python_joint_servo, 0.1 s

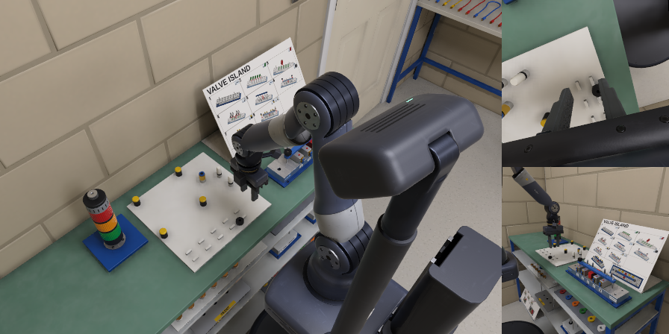R joints 3 24 111 -1 44 91, 397 -19 913, 0 -1 -100, -100 5 0, 37. Torso joints 498. Base. Camera -132 506 1904, 46 -46 -76, -71 -71 0
arm.servo_j([0.049, 0.424, 1.941, -0.020, 0.773, 1.589])
arm.gripper.move(0.037)
torso.move(0.498)
base.move(0.000, 0.000, 0.000)

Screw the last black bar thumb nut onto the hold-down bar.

arm.servo_j([-0.054, 0.478, 1.978, -0.007, 0.684, 1.366])
